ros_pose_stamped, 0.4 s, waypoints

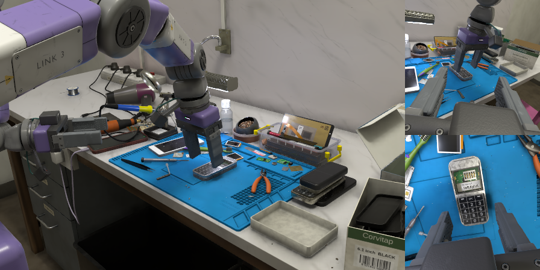R 618 27 51, 17 0 -98, 0 -100 0, 63. L 440 163 132, 77 -64 0, -64 -77 0, 70. Camera 28 -642 463, 61 70 -37, 74 -67 -5
right_pose: {position: {x: 0.6179, y: 0.0270, z: 0.0514}, orientation: {x: -0.996, y: -0.002, z: -0.087, w: 0.001}}
right_gripper: {position: 0.0629}
left_pose: {position: {x: 0.4397, y: 0.1631, z: 0.1321}, orientation: {x: 0.665, y: -0.241, z: 0.665, w: 0.239}}
left_gripper: {position: 0.0700}

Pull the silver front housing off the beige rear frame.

right_pose: {position: {x: 0.6171, y: 0.0274, z: 0.0288}, orientation: {x: -0.996, y: -0.002, z: -0.088, w: 0.001}}
right_gripper: {position: 0.0600}
left_pose: {position: {x: 0.4398, y: 0.1631, z: 0.1321}, orientation: {x: 0.665, y: -0.241, z: 0.665, w: 0.239}}
